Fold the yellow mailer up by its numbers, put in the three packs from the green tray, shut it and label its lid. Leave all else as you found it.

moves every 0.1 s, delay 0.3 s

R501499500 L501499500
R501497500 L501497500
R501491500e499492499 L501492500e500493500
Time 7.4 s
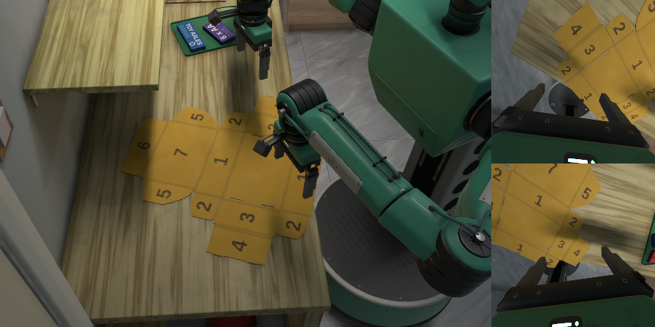C551 R503707504500600499456501590110e506666596 L525715422501600499456501590110e581673349

R502483500e499484499 L502484500e500485500
R502477499e499478498 L502476500e500479500
R502474500e499478498 L502474500e500479501
R501475500e499479498 L501476500e499480501
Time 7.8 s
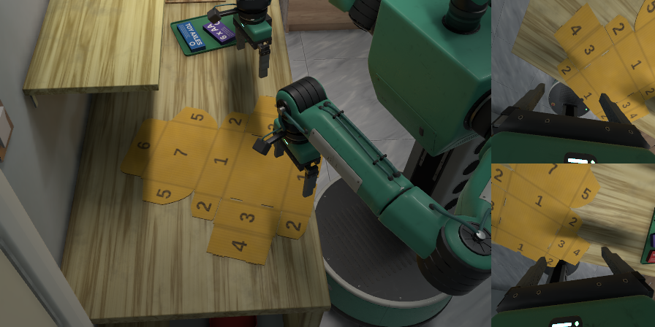C551 R503703504501600499456501590110e506663596 L525712422501600499456501590110e581669349

R501478500e499480498 L501479500e499481500
R501479499e499480498 L501478499e500480500
R501480499e499481498 L501480499e500482500
R502481500e499482499 L501481500e499483500
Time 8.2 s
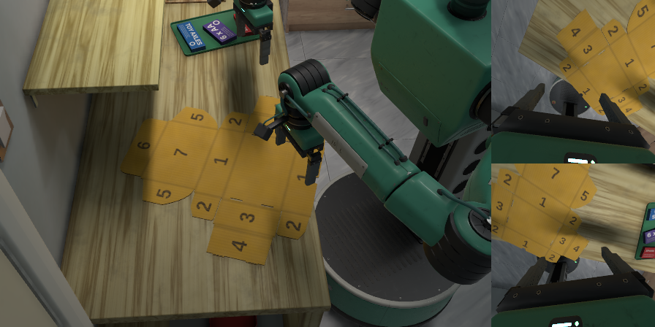C551 R503693504500600499456501590110e506654596 L525702422501600499456501590110e580660349

R502481500e499481499 L501481500e499482500
R501480500e499480499 L501480500e500481500
R501480500e499481499 L502480500e500482500
R502483500e499482499 L502484500e500483500
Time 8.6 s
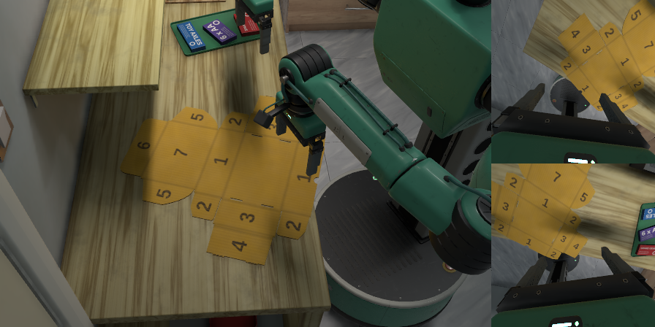C551 R503686504500600499456501590110e506648596 L525695422501600499456501590110e581654349

R502491500e498487499 L501491500e499489499
Re499494499 L501497499
hold
hold
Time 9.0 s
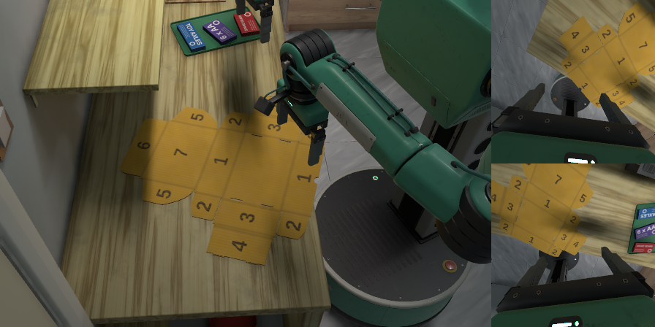C551 R503679504500600499456501590110e506638596 L525687422501600499456501590110e580645349

R501497499
hold
B498501494
B493502481
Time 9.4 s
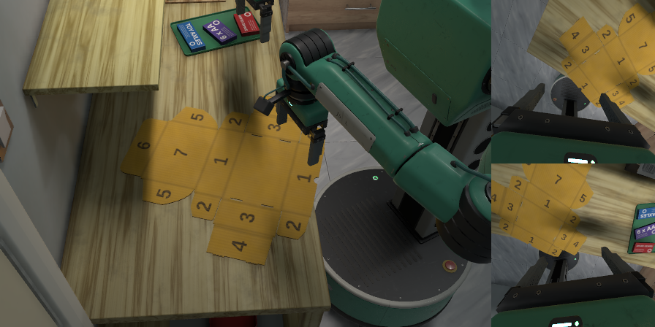C551 R503679504501600499456501590110e506638596 L525688422501600499456501590110e580645349

B486504465
B480506450
B476508438
B474509432
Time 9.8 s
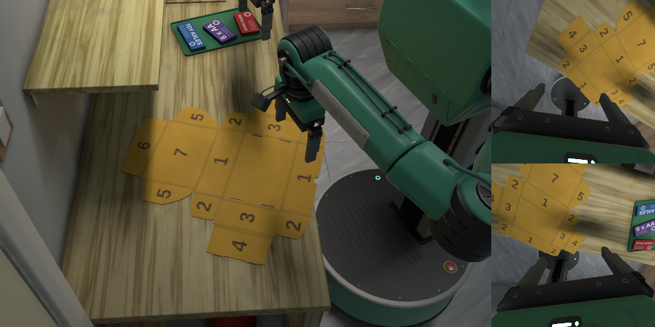C551 R505679508501600500459501591110e509638599 L524688425501600500459501591110e578645350

B473509431
B474508433
B478507441
B482506453
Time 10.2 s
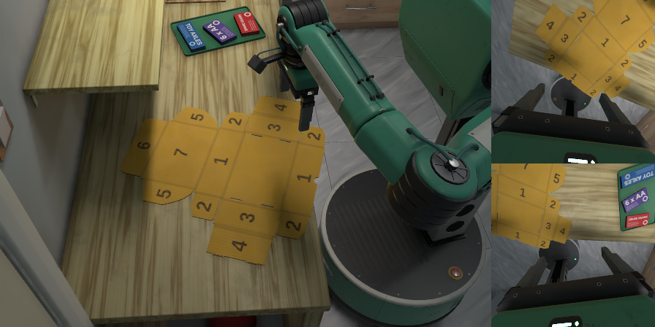C551 R522679532500600499476501597110e539638619 L525687447500600499477501597110e565645362

B488504468
B494501485
hold
hold
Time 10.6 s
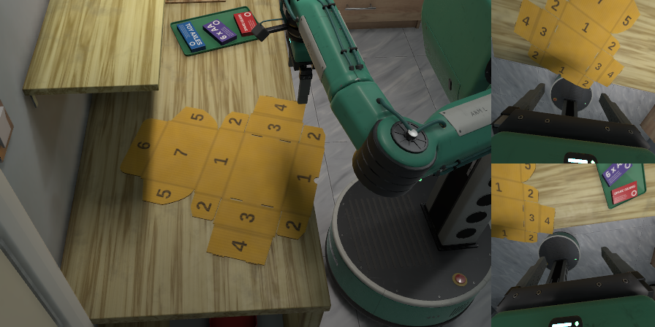C551 R540679551500600499493501600110e576638635 L529687466500600499493501600110e553645378

hold
hold
R497512483500502499500 L506508497500510501494
R490526466500504498500 L508518495499521501487
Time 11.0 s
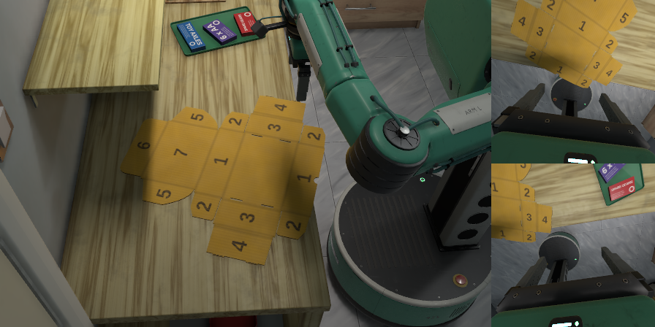C551 R540679551500600499493501600110e577638635 L528688467501600499494501600110e552645378

R486533457500505498500 L508524493499525501500
R486532458500505499500e463500468 L508524492499525501494
R488531460499505499500e466500467 L510522494499525501500
R489531460499505498500 L511521495499525501494
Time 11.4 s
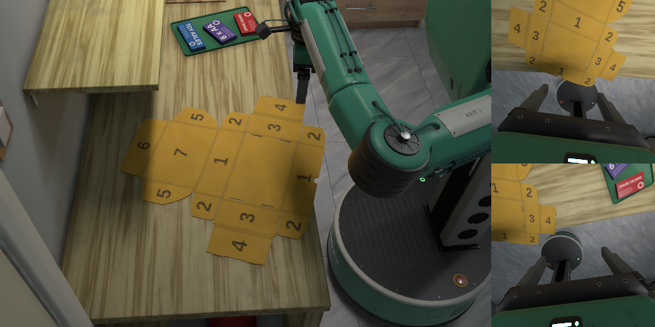C551 R536688540503600499498501600110e566638627 L531694465499600498517502599097e553649376

R488531459499505498500 L511522495500526502500
R487532459500505498500 L509523494500526502493
R487532459500505499500 L509523493499525501500
R488531460499505499500 L510522494499525501494
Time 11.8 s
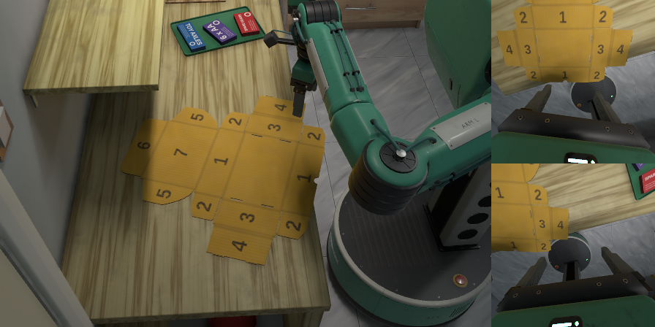C551 R530702523506600499506501600110e552639613 L534704463497600498552503585085e554656373

R487531460499505499500e476514461 L510522495499525501500e504510493
R487532460499505499500e478514459 L510522495499525502494
R487532460500504499500 L509522495499525502500
R487531460500504498500 L509522494499525501493
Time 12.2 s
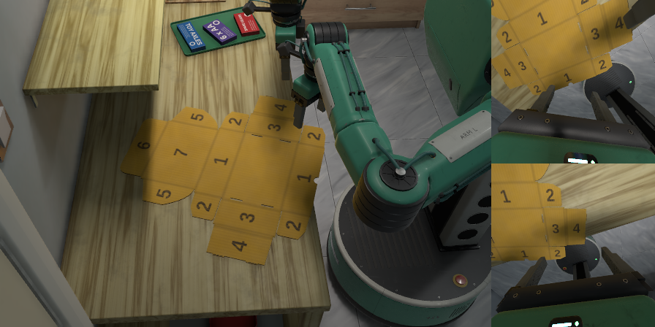C551 R525713508508600498512501599110e543644601 L537712461495600499577505564072e556660371

R487531460499505498500 L509522494499525501500
R487532461499505498500 L510522495499525501494
R486532463499505497500 L509523496499525501500
R485532465498504495500 L509525496499525501494
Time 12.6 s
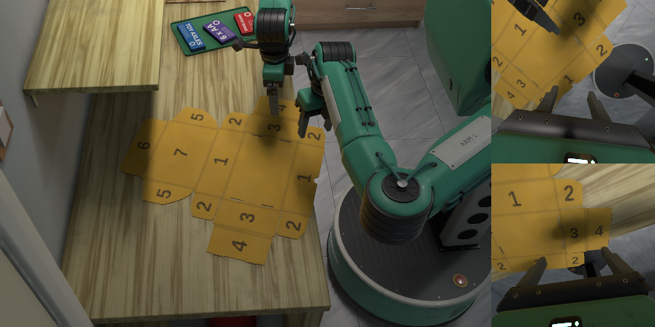C551 R519727491511599498518500598110e534651583 L541722458493600500594507532059e558664367

R484529473497503490500 L508529495499525502500
R483526483496502486500 L507533496499524502500
R482522492495501483500 L502541498499517501500e503517499
R483519496495501483500 L497545501500510500500
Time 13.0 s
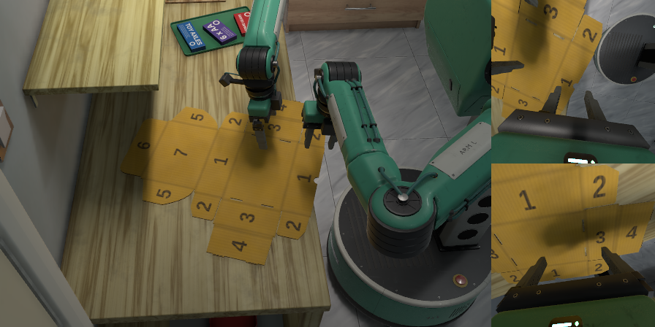C551 R511743475521598495525500597110e529665563 L544735456491600502599509491047e561671364

R489512498497500489500 L497531501500504500500
R496505500499500495500 L500513501500501500497
L501501501500500501497
hold
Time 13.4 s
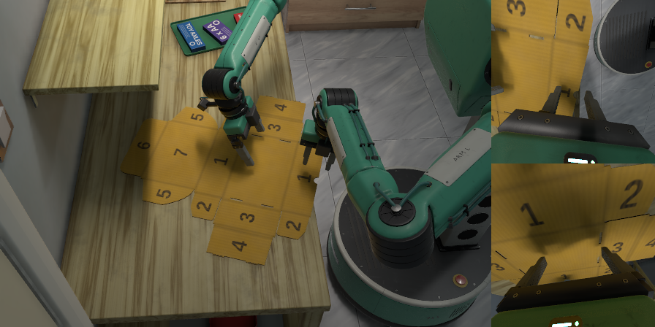C551 R504751472542590489526500596110e530678555 L544751455491600503596509474047e562679364

hold
hold
hold
hold
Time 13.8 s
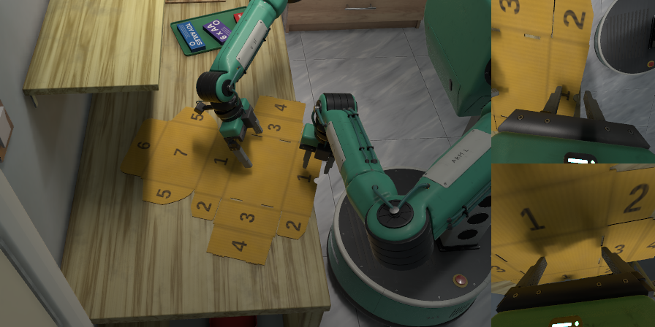C551 R504751472543590489526500596110e530678554 L544752455491600503596510474044e562679364

hold
hold
R501498501 L501499501
R502498501
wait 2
L501499501
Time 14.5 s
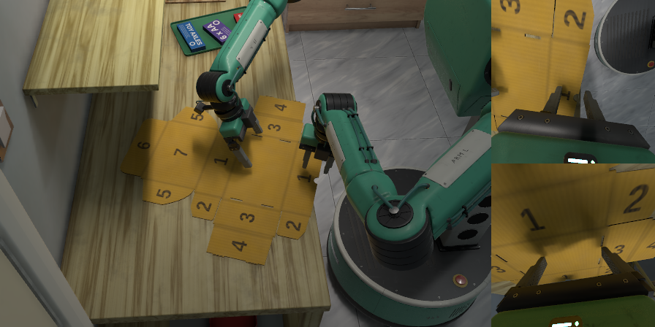C551 R504751472542590489526500596110e530678554 L544752455491600503596510474044e562679364

hold
R500503501 L501501501501500504500
R500510500 L502505500503500511500
R500515499 L502508500505500516500
R501513499 L502508500505500517500
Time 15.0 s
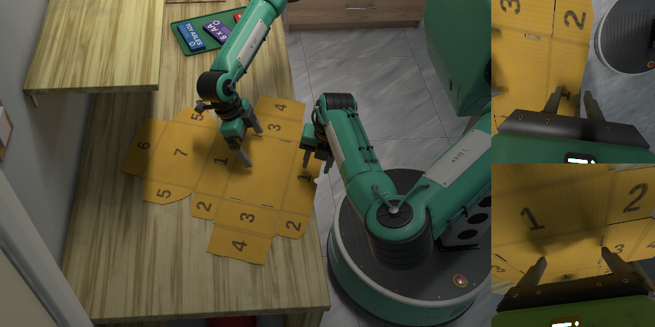C551 R504751472542590489526500596110e530678554 L544752456489599503596512474044e563679364

R501511500 L501507501504500517500
R502515501500501500500 L501508500504500516500
R502517502 L497507501504500513500
R502518502 L491505502502500509500
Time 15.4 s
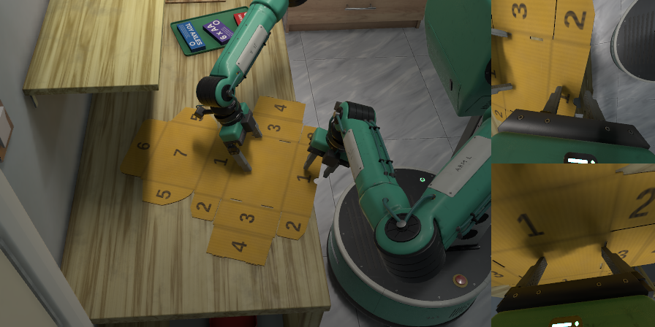C551 R504755471542590488526500596110e530681553 L544755455466593510590536475044e568685360

L488501504501500505500
L490496503
L494491501
L497487501e496489500
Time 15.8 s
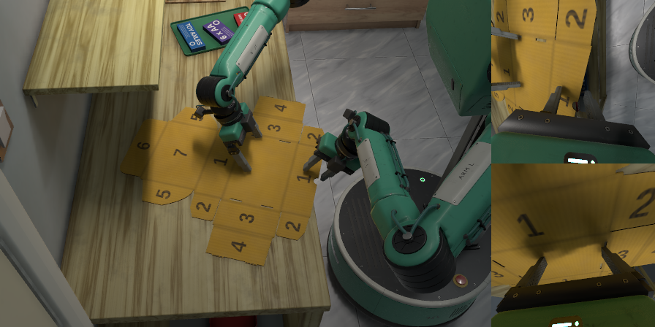C551 R504755471543590488527501596110e530681552 L543757456453587513584549477044e571689358

L494481502500500501500
L489475503501500502500
L485473504501500504500
L481472506501500505500
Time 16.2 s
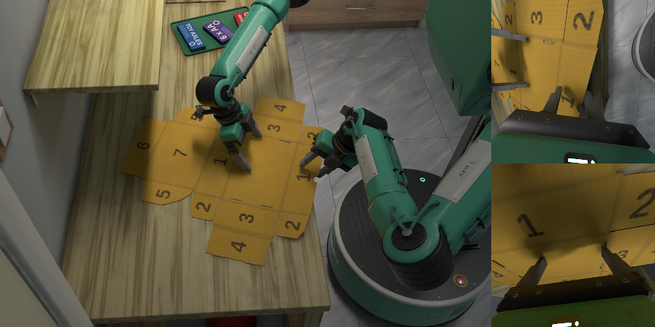C551 R504755471543590488527501596110e530681552 L540752457453587514584549477045e569686359

L476477507501500505500
L472484508
L470493509501500502500
L468499509
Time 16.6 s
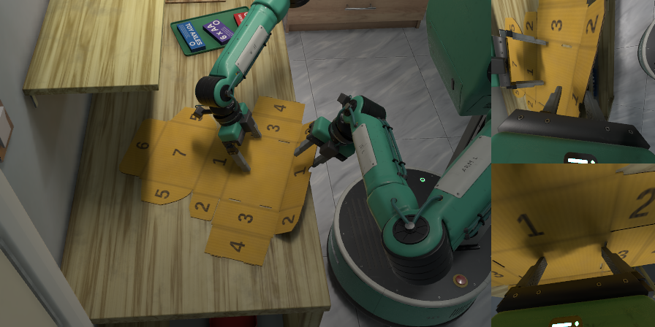C551 R503755471542590488527501596110e530681552 L535743458449585515582553477045e568682359

L468506509e489500512
L470512508e490502511
L476514506e492504510
L485511503
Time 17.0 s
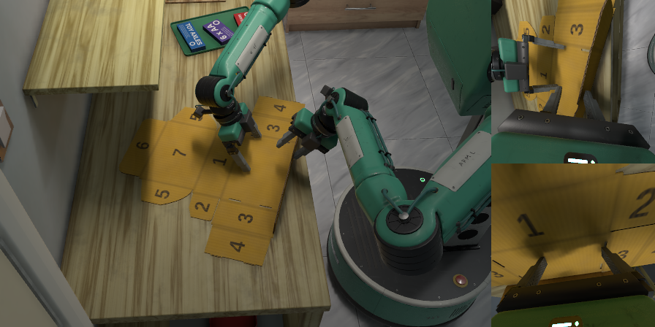C551 R503755471542590488527501596110e530681552 L522741462447584515581555478044e563679363

L492508502
L494507501
L494508501
L494509501
